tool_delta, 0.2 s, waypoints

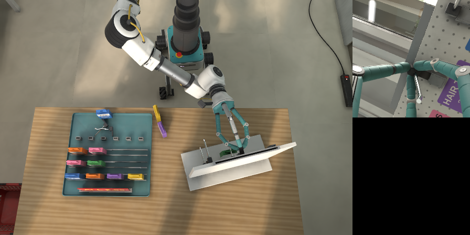R 204 833 165, 24 -24 -94, 24 95 -18, 9, tips 0 -9 198, 10 6 199, -11 7 199. Base. Camera 1139, 0 95 30, 100 0 0

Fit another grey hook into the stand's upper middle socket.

R500500501494501497496t500502499i478496492m521496492 B500500500
